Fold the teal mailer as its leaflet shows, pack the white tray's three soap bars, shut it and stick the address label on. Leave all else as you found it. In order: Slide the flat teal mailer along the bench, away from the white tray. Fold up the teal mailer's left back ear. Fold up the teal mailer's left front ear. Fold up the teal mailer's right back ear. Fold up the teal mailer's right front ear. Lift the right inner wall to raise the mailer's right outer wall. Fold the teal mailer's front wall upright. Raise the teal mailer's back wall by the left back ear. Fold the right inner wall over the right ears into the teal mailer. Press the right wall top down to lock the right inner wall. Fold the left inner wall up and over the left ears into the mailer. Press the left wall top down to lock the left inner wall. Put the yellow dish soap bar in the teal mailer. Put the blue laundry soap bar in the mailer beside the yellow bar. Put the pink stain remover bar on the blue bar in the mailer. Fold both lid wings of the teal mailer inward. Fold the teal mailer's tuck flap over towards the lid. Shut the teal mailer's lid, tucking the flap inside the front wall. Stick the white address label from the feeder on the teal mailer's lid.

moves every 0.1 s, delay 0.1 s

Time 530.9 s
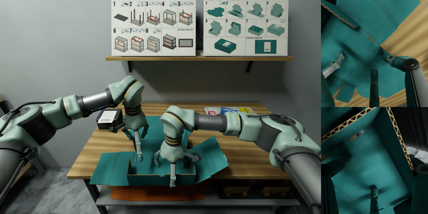C531 R512623338499600491413495452102t500443647i551529647m447530647e580562324 L476604363500600508404498528093t500527648i597444627m479487646e417554322 E500531

Ri499500500 L489506532504516502500
L490513528504515502500
Rt500498501 L491518522504514502500
L494516513
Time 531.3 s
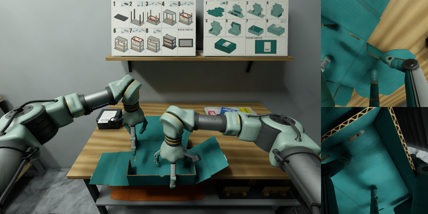C531 R512623338499600491413495452104t500443646i553530646m447530646e580562324 L473606373500599512410495544092t500525647i597444627m479487646e419554323 E500531

Ri498499501m499501501 L497509506502505501500
R501508498497500500500t500498500
hold
hold
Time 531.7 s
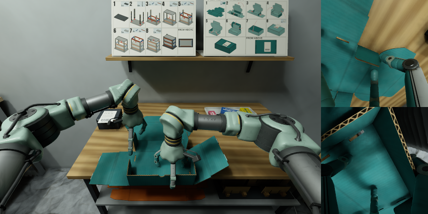C531 R512623338499600491413495452104t500442647i553530646m447530646e580561324 L472610377500599514415492551092t500525647i597444627m479487646e419556323 E500531

Ri498499500
hold
Lt500492502m506504501
hold
Lt500490500
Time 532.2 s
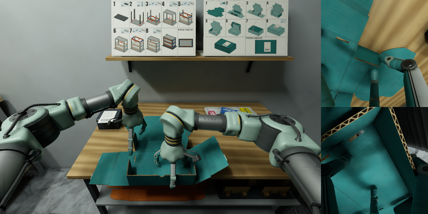C531 R512623338499600491413495452104t500442647i553530646m447530646e580562324 L472610377499599514415492551087t500521648i597444627m481489647e419556323 E500531

Lt500486496m507504499
Lt500488496m508504498
Lm508505498
Lm508505498
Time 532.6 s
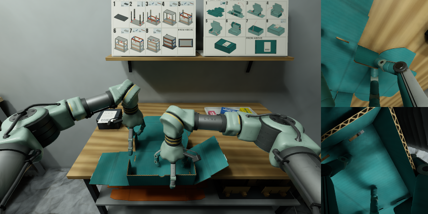C531 R512623338499600491413495452104t500442647i553530646m447530646e580562324 L472610377499599514415492551072t500507645i597444627m489493646e419556323 E500531

Lt500496499m508505498
Lt500494498m508506497
L500499499t500493498m509506496
Lt500492497
Lt500491496
Lt500491495
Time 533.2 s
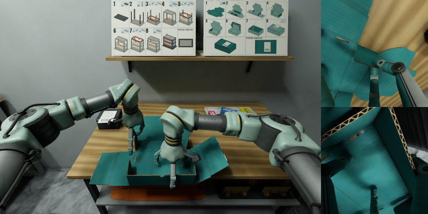C531 R512623338499600491413495452104t500442647i553530646m447530646e580562324 L472610377500599515415492551070t500506646i597444627m491494647e419556323 E500531

hold
hold
hold
L500499497499500500500
L501496491497499500500
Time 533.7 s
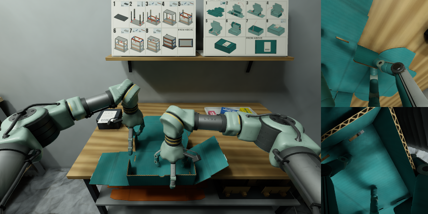C531 R512623338499600491413495452104t500442647i553530646m447530646e580562324 L471610377500599515415492551069t500504646i597444627m491493648e419556323 E500531

L502492483496498500500
L502490477494497499500
L502492474492497499500
L502494473491497500500
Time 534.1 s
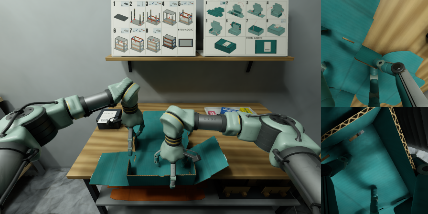C531 R512623338499600491413495452104t500442646i553530646m447530646e580562324 L472608373500599511414494550069t500505646i597444627m491494648e418555322 E500531

L503497472490497500500
L504500472491496500500
L505504472491494500500
L506507473491491500500
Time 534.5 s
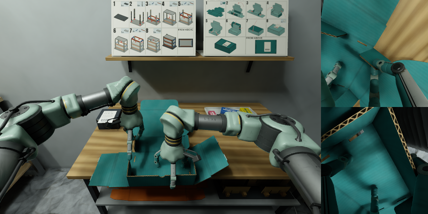C531 R512623338499600491413494451104t500442646i553530646m448531647e580562324 L473606365500600502412499547069t500504646i597444627m490494648e416553322 E500531

L506510474491489501500
L507514476493489501500
L506516477495490501500
L505515481498493500500
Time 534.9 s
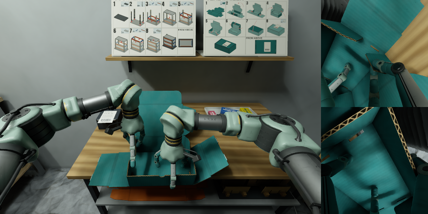C531 R512623338499600491413494451104t500442646i553530646m448531647e580562324 L474609356500600493407503537069t500503645i597444627m491493648e416556322 E500531

L503513486500495500500
L502511489502497500500
L501511491505498501500e495516497
L500512492507499501500e495516497
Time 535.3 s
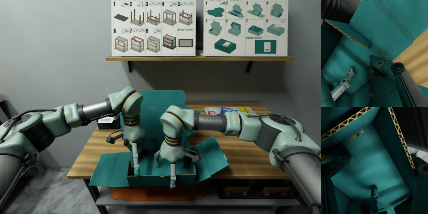C531 R512623338499600491413494451104t500442646i553530646m448531647e580562324 L476613351500600493405503530068t500503645i597444627m491492648e415560321 E500531

L500512494508500501500t500502500e493515496
L500511496507500500500t500503500e494509497
Lt500503499i498501502e496506498
Li497502503
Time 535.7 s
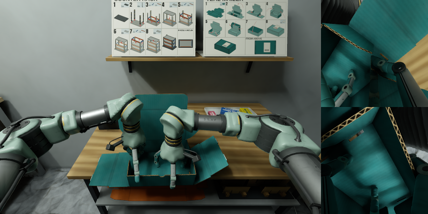C531 R512624338499600491413494451103t500442646i553530646m448531647e580562324 L476615349500600499405501530071t500505645i599443625m491494648e413564320 E500531

L500505502502500501500t500496498i496503504
Lt500492497
hold
Rm499500500
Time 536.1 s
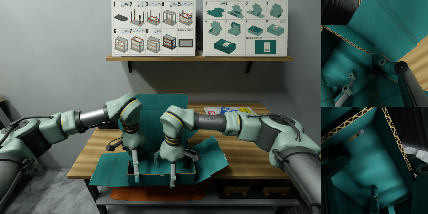C531 R512623338499600491413495452103t500442646i552529646m448531647e580562324 L476615349501600500405501530070t500507645i598444627m493495647e412564320 E500531

hold
hold
R501507498
R503503498498497499500
R504496496499495499500
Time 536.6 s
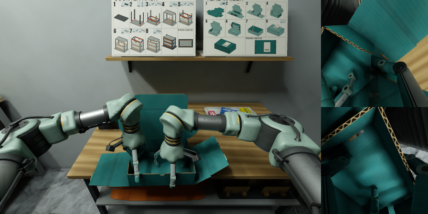C531 R512623338499600491413495452102t500442646i552529646m448531646e580562324 L476616349501600500405501530069t500506645i597444627m493494647e412564320 E500531

R504485491502496500500
R502472487505498500500m501499501 Li501499499
R501461488507499500500t500499500i500501500m501499500 Li501498498
R500457492506500500500m501499500 Li501497498
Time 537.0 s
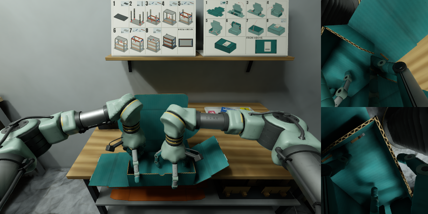C531 R513620336500600493415496448104t500441647i552529646m447531647e582559323 L476616349501600500405501530069t500505645i598444627m493493647e412564320 E500531

R500457495504500500500 Li500497499
R503457499503502501500 Li499498500
R518459506501509504500 Li495500504
R535461514499517509500
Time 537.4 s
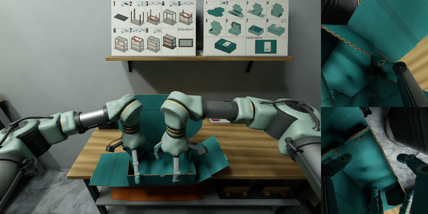C531 R514605334500600499415499448104t500440647i551530646m448530647e583549323 L476616349501600501405500530073t500505645i602440622m493493647e412564320 E500531

R548463520498524513500
R554464523498527514500 Li498505504
R555466522498527515500 Li499507504
R556469521497525517500 Li499507503
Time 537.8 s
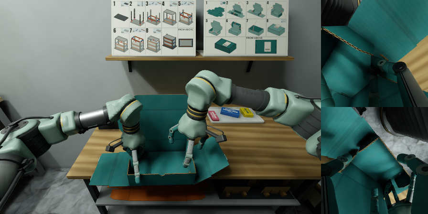C531 R526592340487599500406488469104t500440647i551530646m448530647e599546316 L476616349501600501405500530071t500506645i599442625m493494647e412564320 E500531

R557481516497519521500
R559494512497512525500 Li497503504
R559509506498505528500 Li497500502
R558517504498502529500
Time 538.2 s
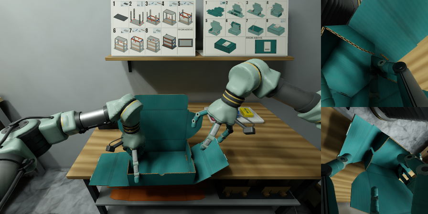C531 R543585346468595502405469492104t500440647i551530646m448530647e617551303 L476616349501600500404500529069t500506645i598447628m493494647e412564320 E500531

R556525502499500528500
R554532502499499526500
R548542501500499518500
R539548501500500510500
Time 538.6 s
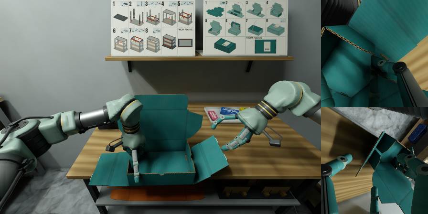C531 R564592348436577501423436496104t500440647i551530646m448530647e631564286 L476616349500600500405500530069t500506645i597446628m492494647e412564320 E500531

R524537500
R511520499
hold
hold
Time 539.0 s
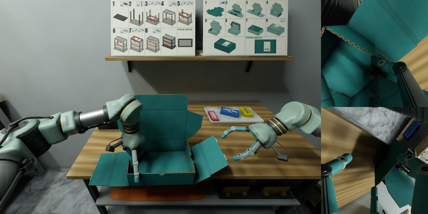C531 R574605348429570501430429496104t500440647i551530646m448530647e634570280 L476616349500600500405500530069t500506645i597446628m492494647e411564320 E500531

hold
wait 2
R497498499
hold
hold
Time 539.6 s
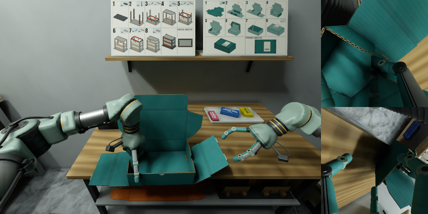C531 R575605348429571501429429496104t500440647i551530646m448530647e634570280 L476616349500600500405500530069t500506645i597446628m493494647e412564320 E500531

hold
hold
R487503498t500508500i492495500m507496500
R476507497t500512500i490494500m511494500
R467508496t500502500i496497500m503498500
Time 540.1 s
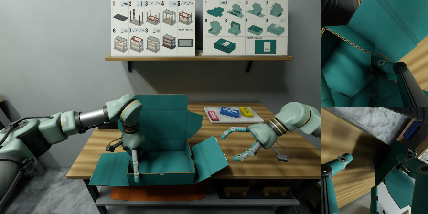C531 R574605348429571501429429496100t500442647i550529646m449529647e634570280 L476616349500600500405500530069t500506645i597446628m492494647e412564320 E500531

R466504497501501498500t500507499i489493499m511494499
R467494498501501496500t500500499i498498500m503498500
R468485499501501494500t500499500i494497500m506497500
R468479499500500493500t500501501i502501501m499501501
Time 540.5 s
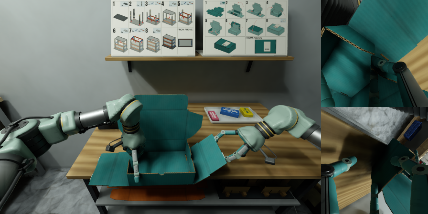C531 R563607347431572501428431496078t500451646i539523646m460523646e632572282 L476616349500600500405500530069t500506645i597446628m493494647e412564320 E500531

R467478498500500492500t500503500m499501500e486486524
R466481498500500491500t500503500m498502500
R465484498500500492500
R464491498500500494500i501501500
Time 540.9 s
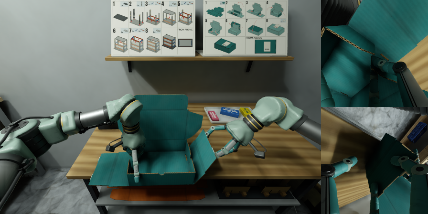C531 R554602347436577502423436496079t500451647i541523647m459523647e629568289 L476616349500600500405500530069t500506645i597446628m493494647e412564320 E500531

R463497498500500496500m499501500
R464505498
R465511499
R467517499
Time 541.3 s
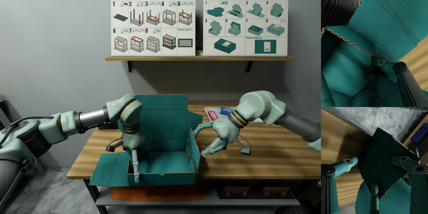C531 R541600346442582502418442496080t500452647i541524647m458524647e623567297 L476616349500600500405500530069t500506645i597446628m493494647e412564320 E500531

R469520499
R471524499
R473525498501500498500i500502500
R478522498501501492500
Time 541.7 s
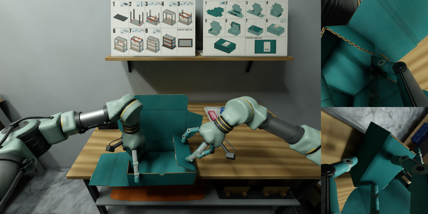C531 R530606346442581501419442496080t500452647i542522646m458524647e617572302 L476616349500600500405500530069t500506645i597446628m492494647e412564320 E500531

R483515497501501484500
R488509498501501479500
R491507499501501476500
R492507499501501476500t500501500
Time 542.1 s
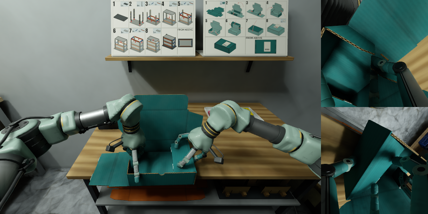C531 R525612346451587502413451496081t500451647i541525646m458524647e610570308 L476616349500600500405500530069t500506645i597446628m493494647e412564320 E500531

R493507500501501477500
R495505500501501484500i501498501
Rt500502500
hold
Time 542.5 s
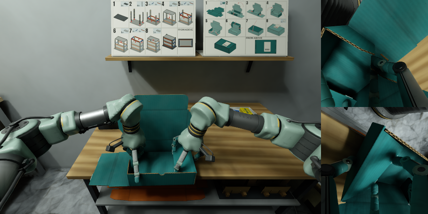C531 R523615346478598503402478497082t500451647i542526646m458524647e600562316 L476616349501600500404500530069t500506645i597445628m493494647e412564320 E500531

Rt500504500i496497500m504498500
R500500499500500500500t500507499i491494499m509495499
R500500499500500499500t500512498i484490497m515491497
R503500500500500494500t500521496i475484493m523486493
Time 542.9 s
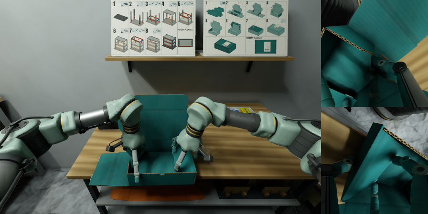C531 R523615346481598503402481497080t500451647i542525647m460523647e599562316 L476616349501600500404500530069t500506645i597445628m493494647e412564320 E500531

R505499500501500489500t500528493i471481488m528484489
R505499499501500486500m520488491
R504498499501500487500t500531489i481487490m520488490
R504498499500500491500t500528490i487491495m513491494
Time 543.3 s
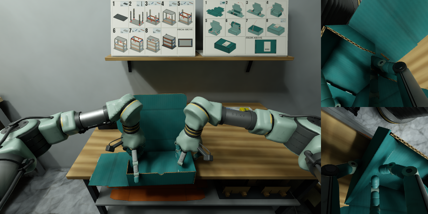C531 R525616346490599504400491498026t500466645i512508637m489508638e596558317 L476616349501600500405500530069t500506645i597447628m492494647e412564319 E500531

R505497499500500494500t500526491i490493497m510493496
R506498499t500524490i490493495m510492495
R507498499t500526488i487490492m513490492
R507498500t500528487i484487490m516487490
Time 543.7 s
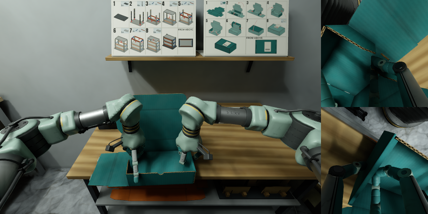C531 R528616346499600504400499498013t500475645i506508638m494507638e594555319 L476616349501600500405501530069t500506645i597447628m492494647e412564319 E500531

R507498500t500528487m517486489
R505498500
Rt500526485i483485486m517485486
R502499499
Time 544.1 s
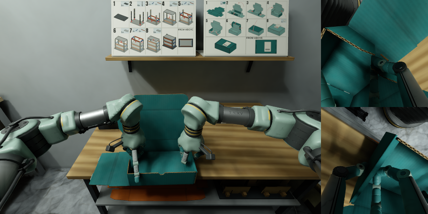C531 R530616346499600504400499498013t500479646i506509641m495509641e595555318 L476616349501600500405501530069t500506645i596445628m492494647e412564320 E500531

R502499499501500499500
R503499498506500499500
R503499498512500499500
R503499497518500499500
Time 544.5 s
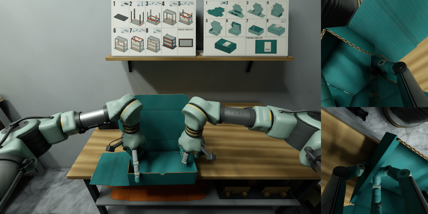C531 R530616346499600504400499498013t500479646i506509641m495509641e596555318 L476616349501600500404500529069t500506645i596445628m492494647e412564320 E500531

R502500496521500500500
R501500496523500500500 Li503498497
R500501496522500500500 L499502499i503497497
R500500497516501500500
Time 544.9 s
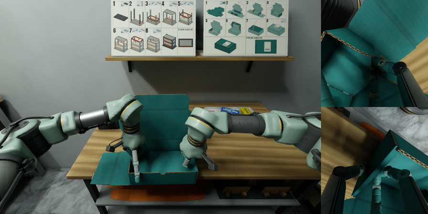C531 R531616346499596527400499498012t500479646i505510640m495509641e600556316 L476616349500600501404500529069t500506645i597444628m493494647e412564320 E500531

Rm517484485 Li500499499
R499499498503500499500 Li498501502
R499499499501500499500 Li499501501
hold
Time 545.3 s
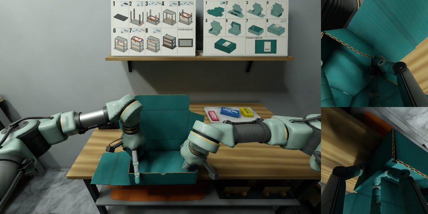C531 R531616346498591540400499498012t500479646i505510640m495509641e601557315 L476616349500600501405500530073t500506645i601441622m493494647e412564320 E500531

hold
R500498499
R501497499
hold
R501497499
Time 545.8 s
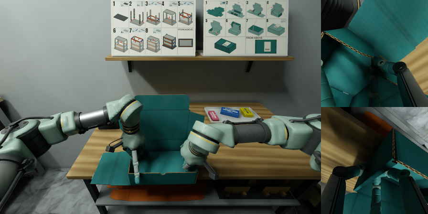C531 R531616345498591541400499498012t500479646i505510640m495509641e601556315 L476616349500600501405500530073t500506645i601441622m493494647e412564319 E500531

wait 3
R502498500
R503497500
hold
hold
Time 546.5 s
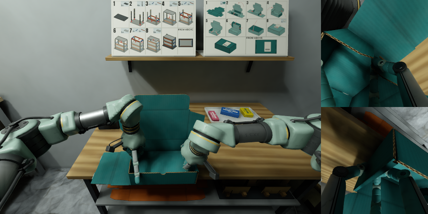C531 R531615345498591541400499498012t500479646i505510640m495509641e601556315 L476616349500600501405500530073t500506645i601441622m493494647e412564320 E500531

R501498499
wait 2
R499500500500501499500t500513494i492491494m509492493
R497502501501502498500t500500501i499500500m501500500
R495504501501502497500t500499500i501501500m499501500
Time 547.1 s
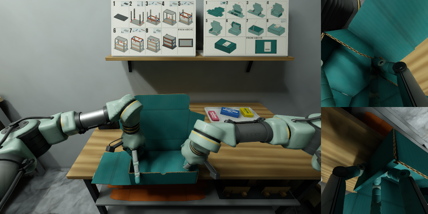C531 R531615345498591541400499498012t500479646i505510641m495509641e602556315 L476616349500600501404500530073t500506645i601441622m493494647e412564320 E500531

R493504501501502497500t500498499i502501500m498502500
R494502500
R497502500500501498500t500501499i501500500
Rt500503499e495498502
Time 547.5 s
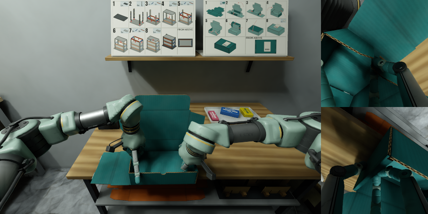C531 R530616346502591541400502500019t500474647i506512641m492511642e598556317 L476616349500600501404500529073t500506645i601441623m492494647e412564320 E500531

R499500499t500504499i501499500
hold
Rt500505499i502499501
R499500499500500501500t500501500i510497506m493498505
